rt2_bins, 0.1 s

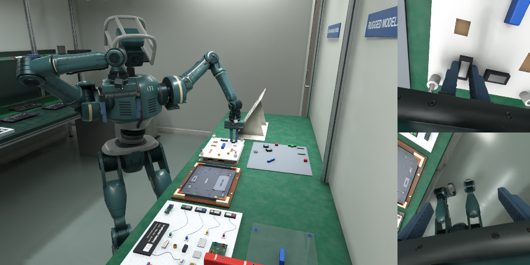R 392 -141 344, 0 0 -100, 0 -100 0, 110. L 127 556 48, 0 1 -100, -70 -71 -1, 19. Base. Camera 1384 -361 616, -83 45 -32, 48 88 0

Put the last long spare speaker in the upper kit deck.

0 128 128 128 128 128 128 0 128 128 128 128 128 128 187 128 128 128
